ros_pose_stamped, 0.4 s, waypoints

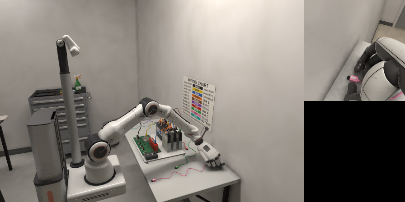R 850 -20 4, 47 3 -88, 7 -100 0, 15, tips 25 41 155, 25 92 156, 9 62 105, -14 57 94, -31 55 84. Base. Camera 32 -931 814, 33 90 -29, 94 -34 -1
pose: {position: {x: 0.8500, y: -0.0202, z: 0.0037}, orientation: {x: -0.970, y: -0.033, z: -0.241, w: 0.008}}
gripper: {position: 0.0147}
thumb: {thumb_x: 0.0245, thumb_y: 0.0408, thumb_z: 0.1546}
index: {index_x: 0.0247, index_y: 0.0920, index_z: 0.1564}
middle: {middle_x: 0.0089, middle_y: 0.0616, middle_z: 0.1053}
ring: {ring_x: -0.0139, ring_y: 0.0575, ring_z: 0.0938}
little: {little_x: -0.0307, little_y: 0.0553, little_z: 0.0844}
base: {forward: 0.0000, left: 0.0000, turn_left: 0.000}

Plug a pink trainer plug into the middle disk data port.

pose: {position: {x: 0.8500, y: -0.0202, z: 0.0006}, orientation: {x: -0.970, y: -0.034, z: -0.241, w: 0.008}}
thumb: {thumb_x: 0.0247, thumb_y: 0.0408, thumb_z: 0.1548}
index: {index_x: 0.0247, index_y: 0.0910, index_z: 0.1562}
middle: {middle_x: 0.0086, middle_y: 0.0623, middle_z: 0.1051}
ring: {ring_x: -0.0140, ring_y: 0.0576, ring_z: 0.0931}
little: {little_x: -0.0301, little_y: 0.0557, little_z: 0.0842}
base: {forward: -0.0001, left: -0.0002, turn_left: 0.000}
